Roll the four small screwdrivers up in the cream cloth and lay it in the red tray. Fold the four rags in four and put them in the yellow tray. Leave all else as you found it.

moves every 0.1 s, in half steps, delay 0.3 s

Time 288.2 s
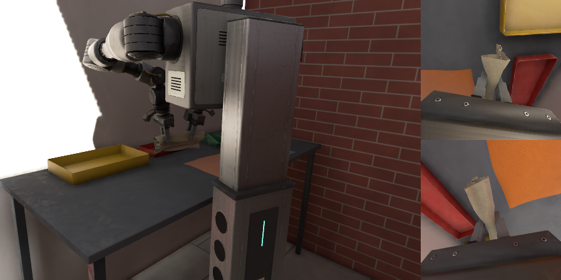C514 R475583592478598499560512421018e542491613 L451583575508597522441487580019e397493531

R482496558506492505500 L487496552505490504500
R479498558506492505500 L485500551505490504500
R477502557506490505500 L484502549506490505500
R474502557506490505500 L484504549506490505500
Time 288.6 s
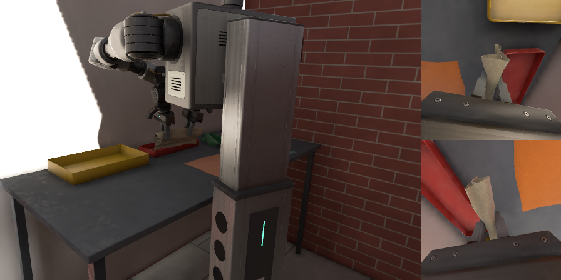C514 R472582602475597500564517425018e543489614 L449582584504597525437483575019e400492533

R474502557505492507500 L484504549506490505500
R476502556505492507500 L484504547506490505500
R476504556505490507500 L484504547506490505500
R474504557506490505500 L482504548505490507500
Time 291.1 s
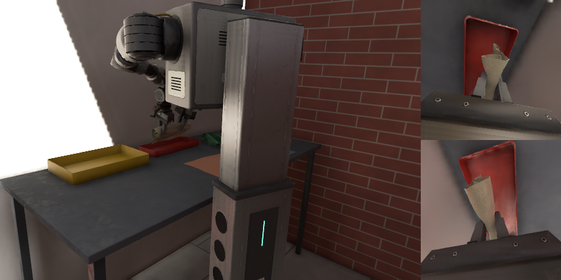C514 R458583636465594504576531442018e534491611 L440583613488593534425469558019e417494543

R508526494 L509528492
R508526494 L508526494e509508502
R507526495 L508528494
R505528497 L507528495
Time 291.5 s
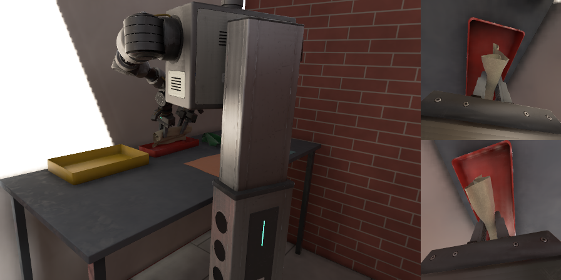C514 R460588635465594504576531442018e535493611 L441588612488593534425469558019e418497543

R503528497 L504528495
R498528499 L500528497
R496526502 L497528500
R493526505 L495528503
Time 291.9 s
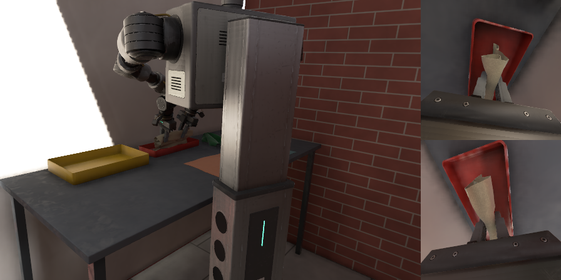C514 R461593634465594504575531442018e535497610 L443593611488593534425469558019e420500543

R491524508 L491524508
R488522511 L489522509
R487522512 L485522511
R484520513 L485520511
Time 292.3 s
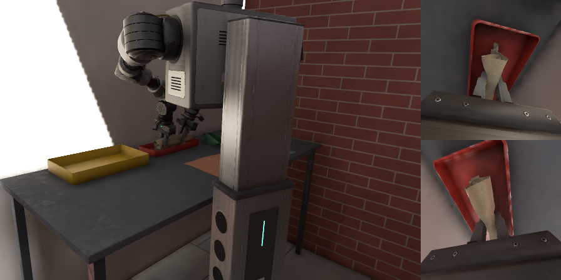C514 R460598634465594504575531442018e534501609 L442598612488593534425469558019e421504542

R483518514 L484518513502502501500
R483518514 L484518513
R483516514 L484516513
R485510511 L488512511
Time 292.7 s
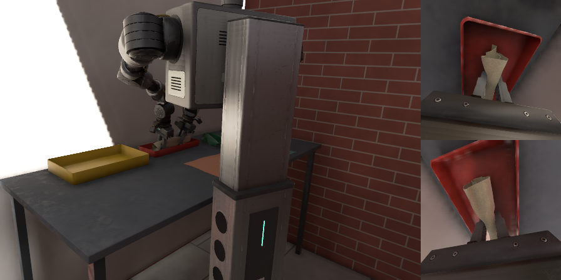C514 R457602637465594504575531442018e528505606 L439602614488593534425469558019e423507542

R492506506 L495508506
R496504502 L499506502
hold
hold
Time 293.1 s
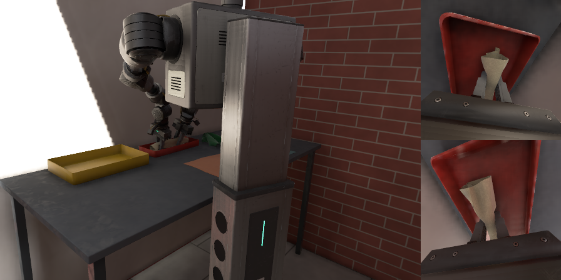C514 R455605639465594504576531442018e522509601 L436605617488593534425469558019e426509542

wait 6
R499504502 L500504500
R497506503 L499506502
R496506502 L499508502
R497504500
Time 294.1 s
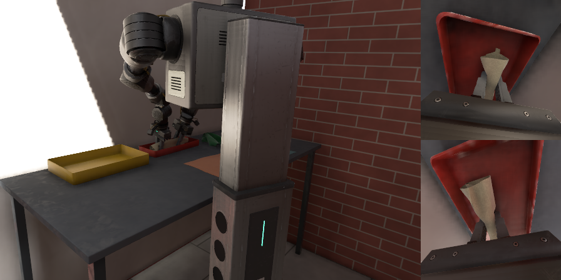C514 R454605639465594504575531442018e521509600 L436605617488593535425469558019e426510542

R500502500 L500502500
hold
hold
hold
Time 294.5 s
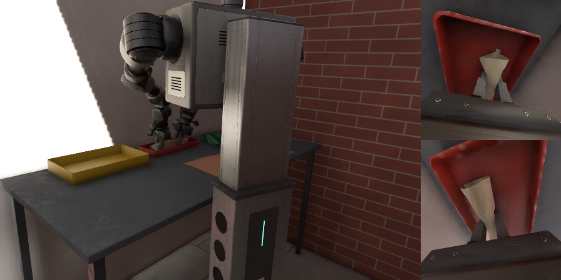C514 R454606640465594504575531442018e520510599 L435606617488593535425469558019e427510542

R500500500
hold
hold
hold
hold
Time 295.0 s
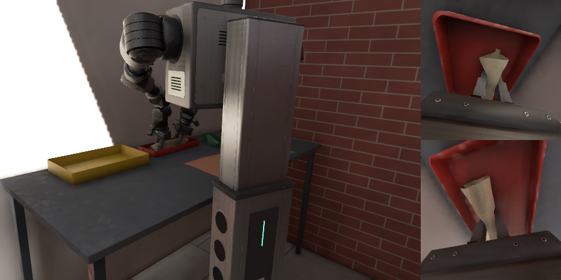C514 R454606640465594504575531442018e520510600 L435606617488593534425469558019e427510542

L501502498
R499502502498500499510 L501502498500500500510
R497500503498500499505 L500502500500500500505
R496500502500500500511 L499502502500500500509
R497500503 L495502503
R497502503500500500512 L493502505499500502511
R496500505 L496502505
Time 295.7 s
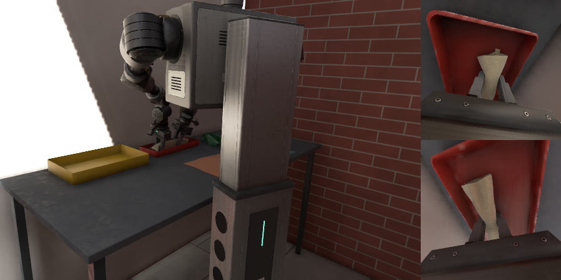C514 R454605640465594504576530442023e518510598 L436605617488593535425469558029e427510542

R496502502500500500504 L497502503500500500504
R496500502
L497502503
R499502502
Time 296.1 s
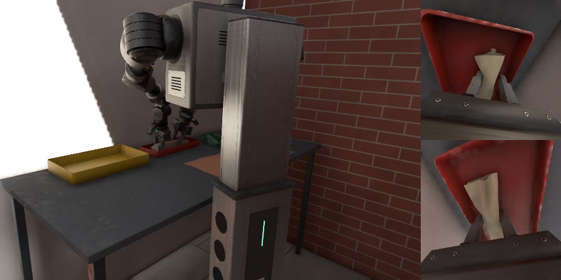C514 R453605641465594504576530442040e517511598 L435605618488593534425469559040e428510543

R499500502 L499500502
R499494502 L501494498
R500484500 L500486500
R500480500 L499480502
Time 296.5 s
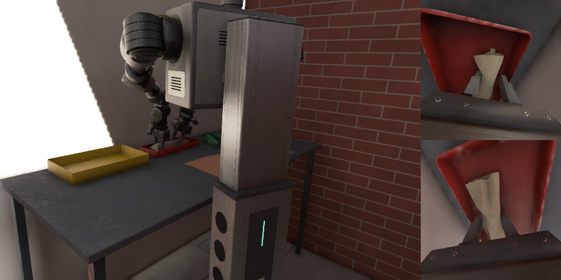C514 R453605641465594504576530442040e517511597 L434605618488593534425469559040e428510543

R500476500 L500476500
R503476500 L500474500
R501470498 L500470500
R500466497 L503466497
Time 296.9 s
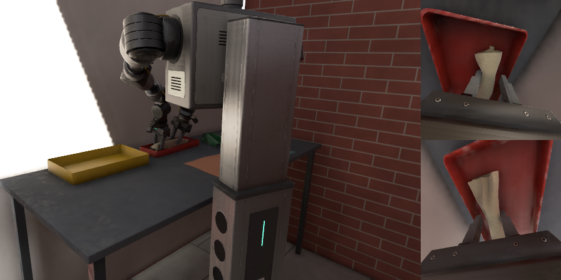C514 R453602641465594504576530442040e518508599 L434602618488593534425469559040e426508543

R505460497 L504460495
R509456492 L509458492
R511458491 L511458494
R509466492 L509466492
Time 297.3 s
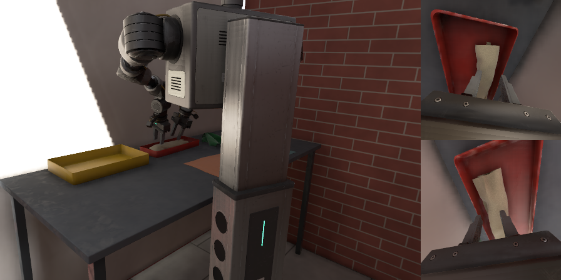C514 R453595641465594504575530442040e521503603 L435595618488593534425469558040e423504543

R507478495 L505478494
R504492495 L503492497
hold
hold
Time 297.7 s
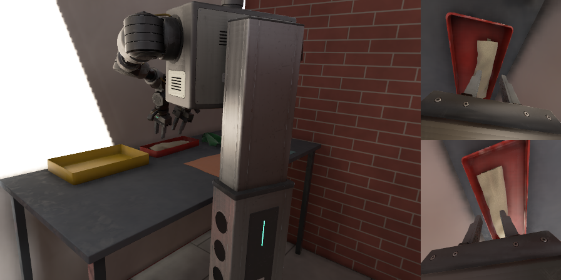C514 R455587639465594504575531442040e528495608 L436586616488593534425469558040e419497543

hold
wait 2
R515492492495504496500 L506492484496504499500
R532480478494510492500 L513480464490508497500e480472496
R554468462492516485500 L520468440484512494500e467460490
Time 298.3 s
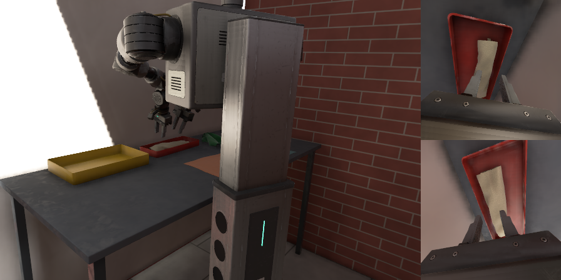C514 R455586639465594504576530442040e528495608 L437586616488593534425469558040e419497543

R567466444490518484500 L525464422481514494500
R569472430490518484500 L528472413482514493500
R566484420493518486500e554474517 L526484409484514494500
R560494415494516489500e544480514 L525494410487514497500
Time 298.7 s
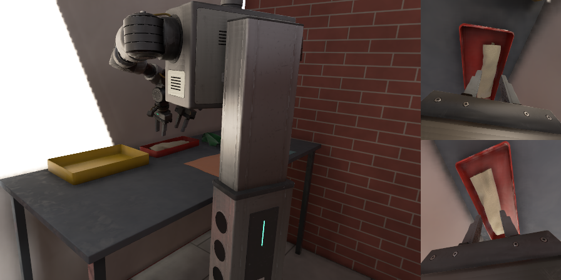C514 R461583635471596502573524436040e533491610 L439583610491595529427474564040e415493542

R557498412495514490500e539488510 L522498410490514497500
R557500409495514490500 L525500410490514497500
R556504408495514490500 L523504409490514497500
R553506408495514490500 L523504412491514498500
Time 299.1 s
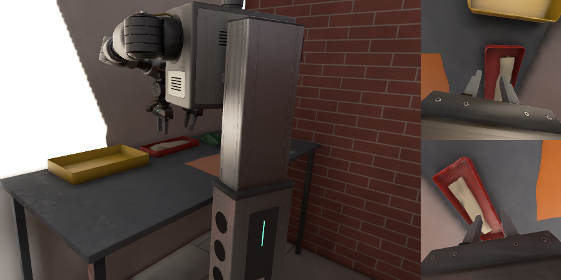C514 R474578620479598501566515427040e544486614 L444578592497598520434483573040e407489538

R553506408497512492500 L522504413491512498500e482484490
R553504408497512492500e504502501 L522504413491512498500e490472497
R551504410495512493500e496500499 L522504413491512498500e488480495
R553502408495514493500 L523504412491514498500e494496495
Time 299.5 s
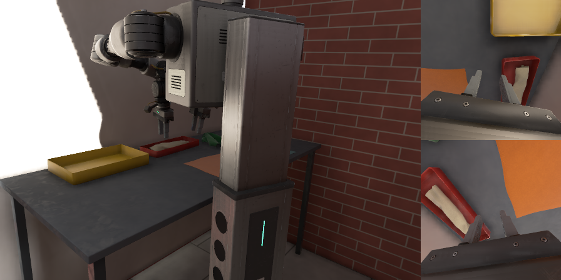C514 R485578602485599500560509420040e549486615 L448578574500599514441489580040e400489534

R553504408497514492500 L522506410491512498500
R551504410497512492500 L520504412491512498500
R548506414497512492500e453488491 L519504416491512498500
R538504435497510495500e455482488 L517502438494510498500
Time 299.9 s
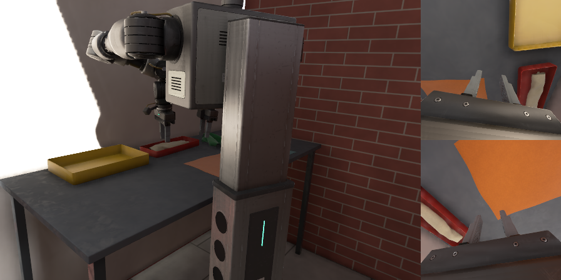C514 R495579583490599499552504415040e549487615 L453578557503600509448494585040e398486533

R524502460498506496500 L510502461496506499500
R511502481 L504502483
hold
hold
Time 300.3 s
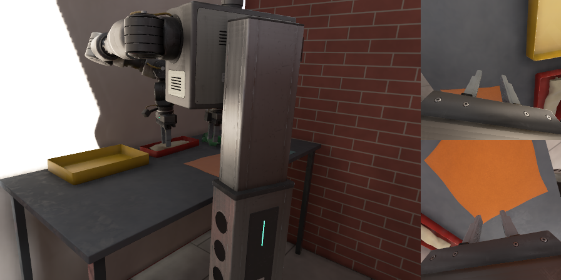C514 R504579566494600498545501411040e541486613 L457579540504600504455499589040e398488532

hold
hold
B499500497
B497500490
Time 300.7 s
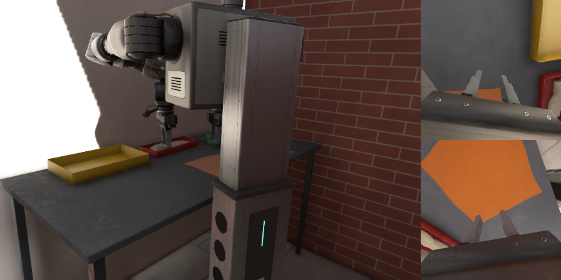C514 R506579564495600497544500410040e539486613 L457579538504600502456500590040e398488532

B494500478
B490500465
B486501453
L506500500 B483501444
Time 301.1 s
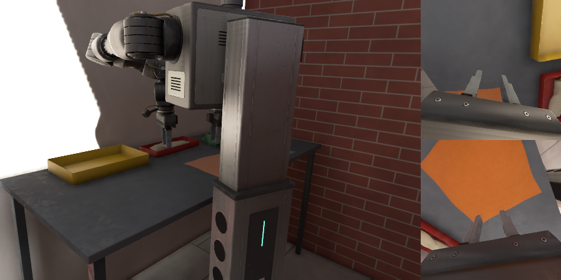C514 R507579564495600497544500410040e541486612 L458579538505600502457500590040e399488533

R504502498 B481501437
R501502498500502500500 B479501430
R501502498 B478502424
B476502419
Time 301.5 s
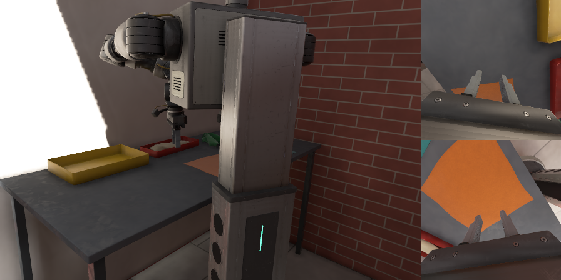C514 R520579560495600498532500405040e560486604 L469579541505600502468500595040e410488543

B476502419
L501502498 B476502420
B476502420
B477502424
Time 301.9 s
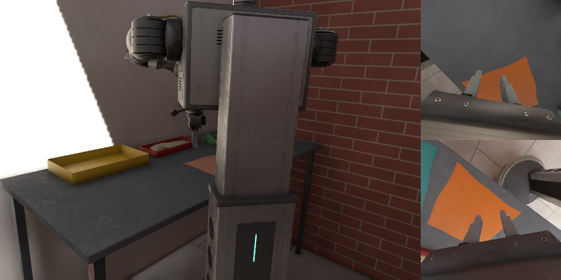C514 R543579549494600499510499400040e591486583 L488579542505600501489500599040e431488557

B479502429
B482501437
B484501445
B486501454
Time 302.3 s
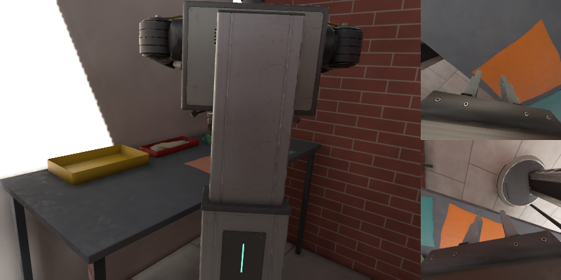C514 R564579532494600500487500401040e618486555 L509579538505600499512500599040e457488566

L497502500 B490501465
L497502500 B493501477
R497502503 B497501488
R496502505500498500500 L497504503 B500500491
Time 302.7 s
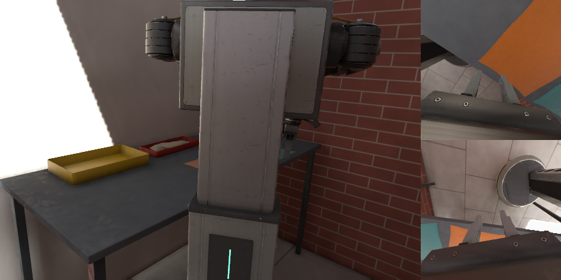C514 R576579518494600501471500404040e633486531 L523579532505600499528500596040e475488568

R497502503 B504500482
B506500466
B508500451
L507500498 B509500439
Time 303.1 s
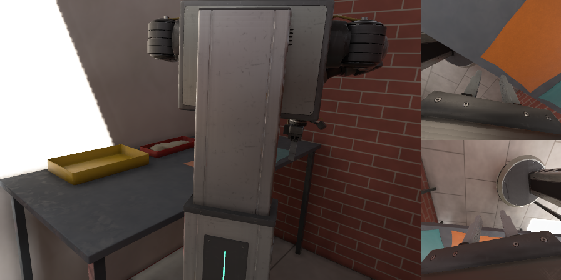C514 R578579514494600502467500406040e637486524 L526579531505600499533500595040e480488569

R505502497 B511500430
R501502498500502500500 B513500424
B513500423
R500502500 B512500423
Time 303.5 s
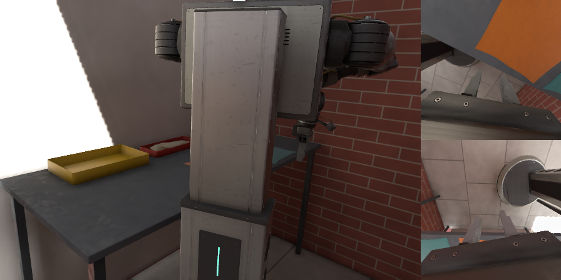C514 R588579510495600502456500410040e647486513 L538579533505600498544500590040e497488576

B512500427
L500502497 B511500435
B509500446
B506500459
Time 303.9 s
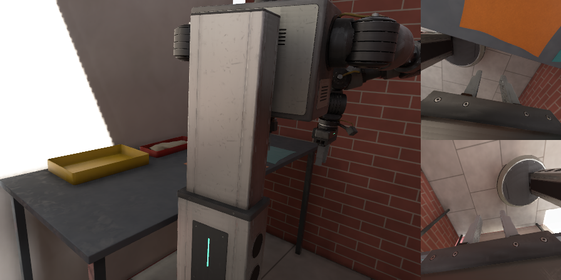C514 R603579499495600503437500422040e661486490 L559579532504600497562500578040e528488583

R496502502 L496502502 B504500475
B503500491
R496502502500498500500 L496502502 B509500500
R497502503 B520500502
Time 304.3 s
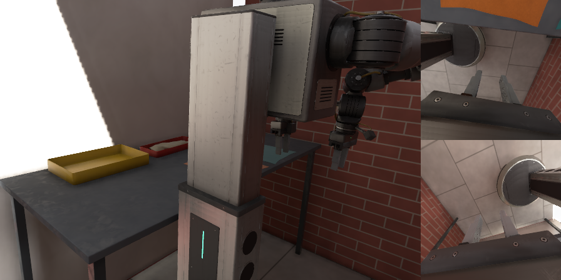C514 R612579489496600504426500433040e668486470 L574579529503600496574500568040e552488584

B533500500
B544500497
B554500496
B561500496
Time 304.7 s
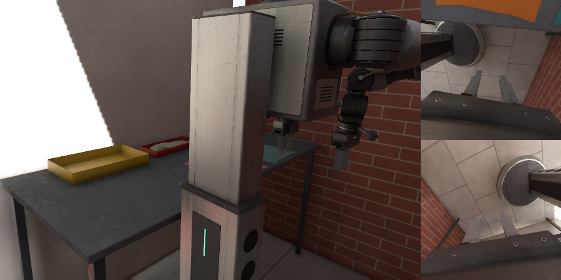C514 R614578490496600505426500433040e671487472 L576578531504600497574499567040e556488587

B565500497
B567499497
B567499497
B565499499
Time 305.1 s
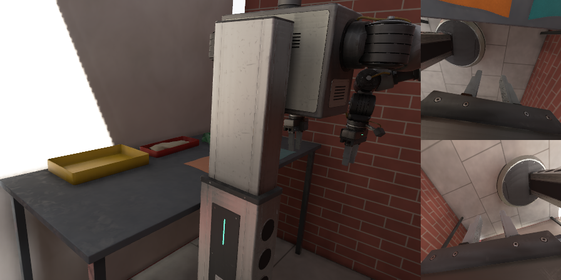C514 R630579506496600504425500433040e686487487 L592579546504600496575500567040e571488602

B558500501
B552500500
B541499499
B529499499
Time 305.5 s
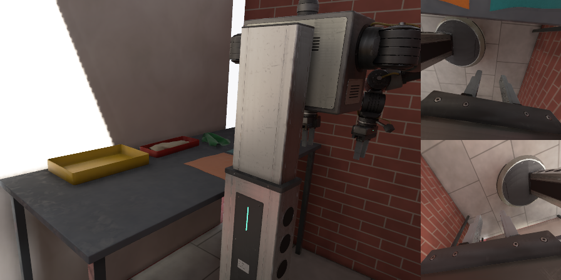C514 R649579526496600504425499434040e705487506 L612579566503600496575500566040e590488621

B517500501
B506500504
R495498496 B500500507
B499500514
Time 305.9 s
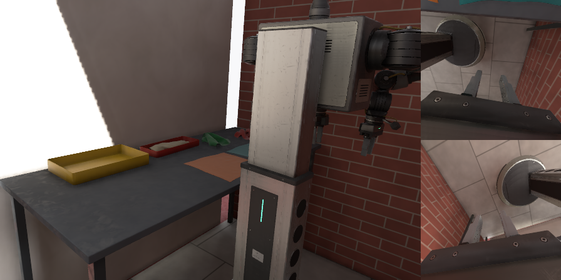C514 R662579538496600504425499434040e717487518 L625579579503600496575500566040e603488634

B501500521
R502504504 B502500527
B502500533
L499502502 B502500539
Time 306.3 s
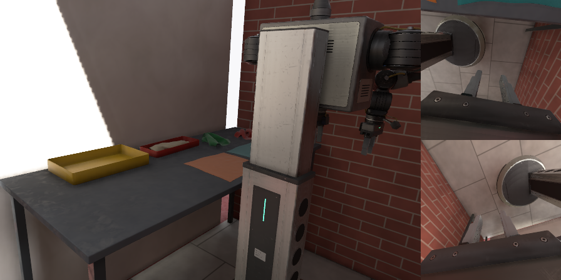C514 R661579541496600504427500432040e718486524 L623579580504600497573500568040e600488636

B502500545
B502500551
R499502502 B503500557
R499502502 B504500562
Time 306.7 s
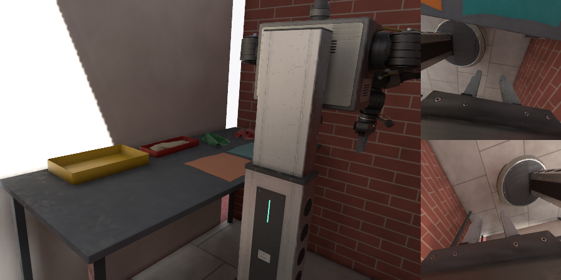C514 R659579549495600504432499426040e717487535 L618579585504600497568500574040e591488638

L499502502 B504500567
B503500571
B503500576
B504500578
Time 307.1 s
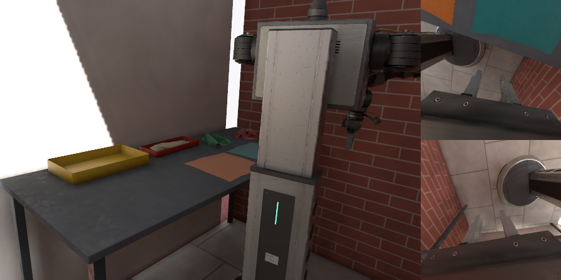C514 R651579561495600503445500417040e711487557 L605579590504600497555500583040e570488639

B505500582
R499502502 B505500584
B504500586
B504500588
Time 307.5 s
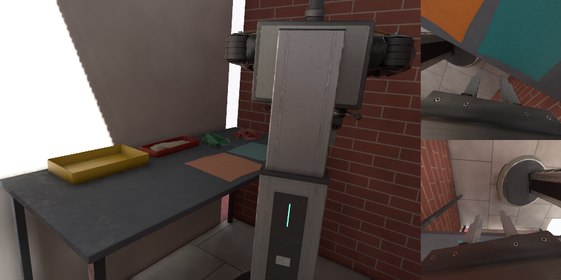C514 R638579576494600502464500407040e697486585 L586579595505600498536500593040e542488635

B505500588
B505500590
B505500589
B505500588
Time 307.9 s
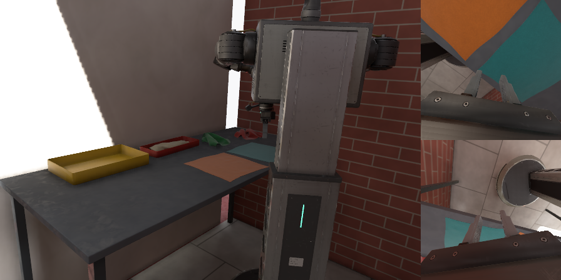C514 R619579591494600500488499401040e674486613 L565579596505600499512500599040e512488623

R500502500 B505500587
B504500587
B504500585
B504500582
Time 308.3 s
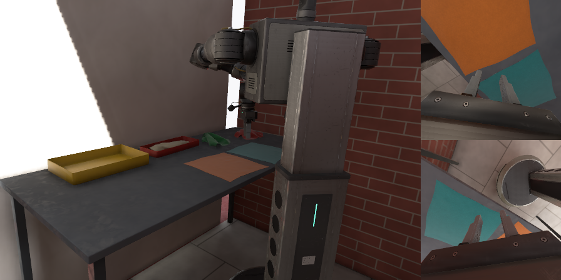C514 R594579600494600499517499401040e636486639 L540579590505600501483500599040e479488598

B504500578
B504500575
B504500570
B504500565
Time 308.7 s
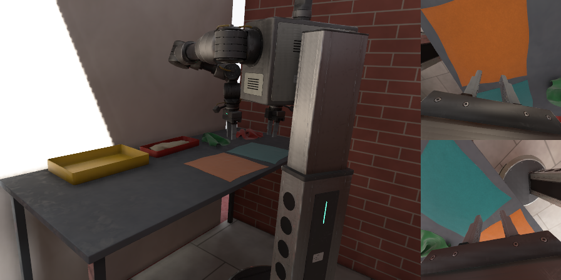C514 R574579602495600497537500407040e612486648 L524579580505600502463500593040e464488579

B504500560
R503502500 B503500555
B503500550
B502500545
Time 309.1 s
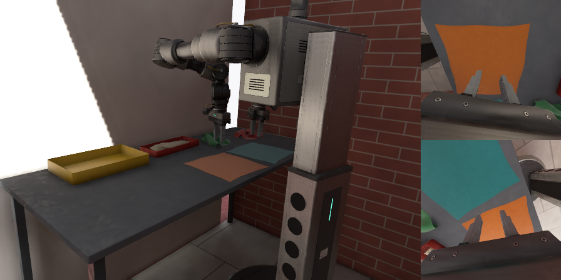C514 R555579600495600496555500417040e582486653 L510579569504600503445500583040e452488556

B502500537
L502502501 B502500531
B502500524
R502502501 B501500518
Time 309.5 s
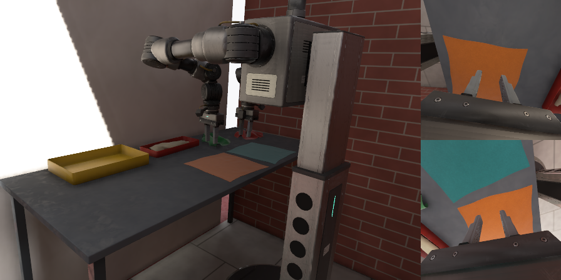C514 R542579597496600496567500426040e561487653 L502579559504600504433500574040e446488537

L502502501 B500500511
hold
hold
R502502501
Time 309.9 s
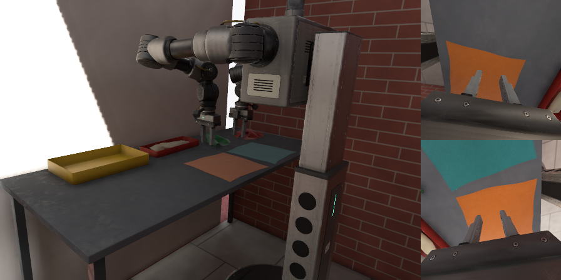C514 R535579594496600495573499431040e549487651 L498579553504600504427500569040e445488527

hold
hold
hold
R501504498 L501504498
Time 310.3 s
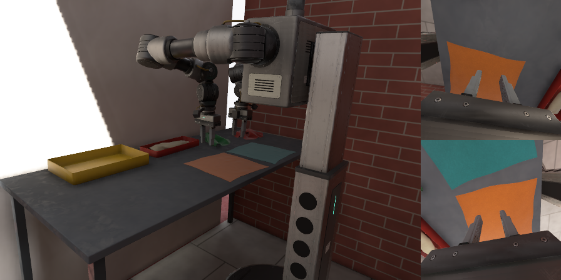C514 R535579594496600495573500432040e549486651 L498579553503600504427500568040e445488527

R503514497 L503514500
R505526497 L506526500e506508508
R507544495501500498500 L508544499e509520511
R510554495501500498497 L508556499499500502497
